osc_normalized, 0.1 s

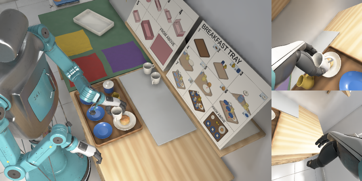R 415 -219 174, 0 0 -100, 100 -6 0, 66, tips 15 6 124, 22 87 126, 4 87 126. L 468 96 117, 14 6 -99, -92 -38 -15, 52, tips 15 -13 124, 22 -80 125, 4 -80 125. Base. Camera 746 -767 1392, -12 62 -77, 98 18 -1

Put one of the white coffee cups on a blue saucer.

[0.000, 0.000, 0.000, 0.000, 0.000, 0.000, -0.38, 0.000, 0.000, 0.000, 0.000, 0.000, 0.000, 0.000, 0.000, 0.000, -0.049, -0.047, -0.016, -0.004, 0.009, 0.022, 0.23, 0.000, 0.000, 0.000, 0.000, 0.000, 0.000, 0.000, 0.000, 0.000, 0.000, 0.000, 0.000]
